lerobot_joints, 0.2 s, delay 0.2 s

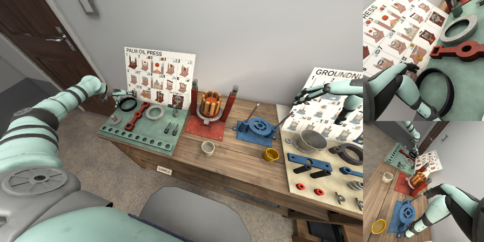R joints 56 81 -25 111 132 -87 9, 466 -253 294, -1 0 -100, 50 87 0, 81, tips 13 -10 103, 18 89 104, 3 90 105. L joints 42 72 -41 53 134 -59 -44, 542 535 40, 0 0 -100, -86 50 0, 81, tips 13 28 92, 18 -106 93, 4 -106 95. Torso joints 217. Base. Head 18 46. Camera 149 25 569, 54 21 -81, 30 -95 -5
{"right_j1.pos": 56.4, "right_j2.pos": 81.2, "right_j3.pos": -24.9, "right_j4.pos": 111.1, "right_j5.pos": 131.8, "right_j6.pos": -87.0, "right_j7.pos": 9.0, "right_grip.pos": 100, "right_thumb_x.pos": 12.7, "right_thumb_y.pos": -10.4, "right_thumb_z.pos": 103.3, "right_index_x.pos": 17.8, "right_index_y.pos": 89.0, "right_index_z.pos": 104.3, "right_middle_x.pos": 3.4, "right_middle_y.pos": 89.6, "right_middle_z.pos": 105.3, "left_j1.pos": 41.6, "left_j2.pos": 72.0, "left_j3.pos": -41.5, "left_j4.pos": 53.3, "left_j5.pos": 133.6, "left_j6.pos": -59.3, "left_j7.pos": -43.8, "left_grip.pos": 100, "left_thumb_x.pos": 12.7, "left_thumb_y.pos": 27.8, "left_thumb_z.pos": 92.4, "left_index_x.pos": 17.5, "left_index_y.pos": -105.7, "left_index_z.pos": 93.3, "left_middle_x.pos": 3.7, "left_middle_y.pos": -105.7, "left_middle_z.pos": 95.2, "t1.pos": 216.7, "forward.pos": 0.0, "left.pos": 0.0, "turn_left.pos": 0.0, "pan.pos": 17.9, "tilt.pos": 46.0}

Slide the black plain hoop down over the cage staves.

{"right_j1.pos": 56.3, "right_j2.pos": 81.2, "right_j3.pos": -24.9, "right_j4.pos": 111.2, "right_j5.pos": 131.8, "right_j6.pos": -87.0, "right_j7.pos": 9.0, "right_grip.pos": 100, "right_thumb_x.pos": 12.6, "right_thumb_y.pos": -10.3, "right_thumb_z.pos": 103.3, "right_index_x.pos": 17.8, "right_index_y.pos": 89.0, "right_index_z.pos": 104.3, "right_middle_x.pos": 3.4, "right_middle_y.pos": 89.6, "right_middle_z.pos": 105.3, "left_j1.pos": 41.2, "left_j2.pos": 69.2, "left_j3.pos": -41.0, "left_j4.pos": 50.1, "left_j5.pos": 133.1, "left_j6.pos": -58.8, "left_j7.pos": -46.4, "left_grip.pos": 100, "left_thumb_x.pos": 12.6, "left_thumb_y.pos": 24.9, "left_thumb_z.pos": 95.1, "left_index_x.pos": 17.5, "left_index_y.pos": -101.7, "left_index_z.pos": 96.3, "left_middle_x.pos": 3.7, "left_middle_y.pos": -102.6, "left_middle_z.pos": 96.8, "t1.pos": 216.7, "forward.pos": 0.0, "left.pos": 0.0, "turn_left.pos": 0.0, "pan.pos": 17.8, "tilt.pos": 46.0}
